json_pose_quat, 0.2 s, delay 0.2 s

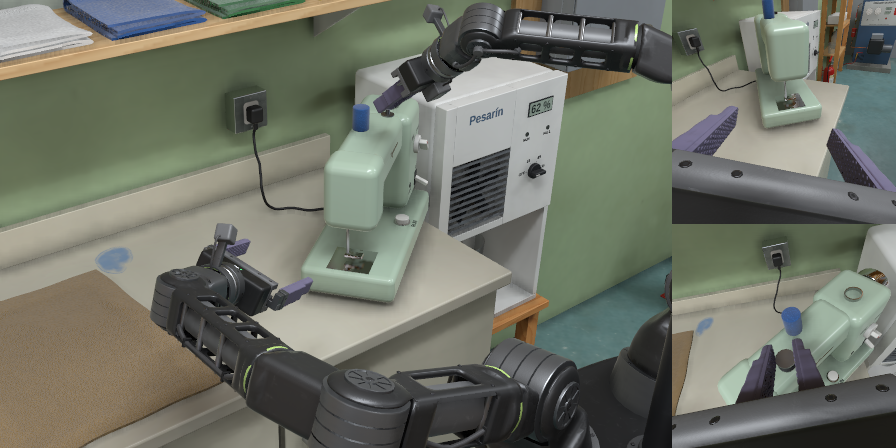R 622 -31 354, 74 6 -66, 9 -100 0, 23. L 496 301 198, 44 -84 -33, -89 -36 -28, 110. Camera -505 941 935, 69 -53 -49, -60 -80 1
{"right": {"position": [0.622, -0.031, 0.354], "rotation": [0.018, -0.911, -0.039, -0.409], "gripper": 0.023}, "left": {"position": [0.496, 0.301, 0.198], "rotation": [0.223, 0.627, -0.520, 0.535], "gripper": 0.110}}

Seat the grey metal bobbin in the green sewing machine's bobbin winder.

{"right": {"position": [0.681, -0.113, 0.340], "rotation": [-0.010, -0.912, 0.023, -0.410], "gripper": 0.000}, "left": {"position": [0.497, 0.301, 0.198], "rotation": [0.222, 0.627, -0.520, 0.535]}}
